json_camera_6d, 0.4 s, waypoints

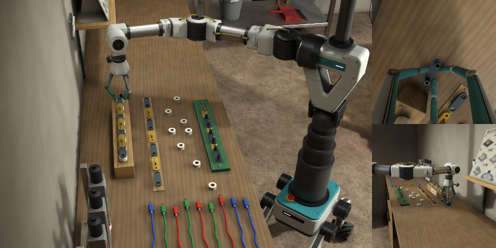R -279 -107 2055, 0 79 61, 98 -12 15, 31, tips 0 -22 199, 19 11 200, -19 11 200. Base. Camera 1185, 0 -79 -61
{"arm": {"position": [-0.279, -0.107, 2.055], "rotation": [-0.188, -0.601, 0.777, 0.982, -0.117, 0.147], "gripper": 0.031, "thumb": [0.000, -0.022, 0.199], "index": [0.019, 0.011, 0.200], "middle": [-0.019, 0.011, 0.200]}, "base": [0.000, 0.000, 0.000]}

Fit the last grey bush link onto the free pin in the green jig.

{"arm": {"position": [-0.280, -0.106, 2.055], "rotation": [-0.188, -0.601, 0.777, 0.982, -0.117, 0.148], "gripper": 0.023, "thumb": [0.000, -0.023, 0.199], "index": [0.013, 0.007, 0.200], "middle": [-0.013, 0.007, 0.200]}, "base": [0.000, 0.000, 0.000]}
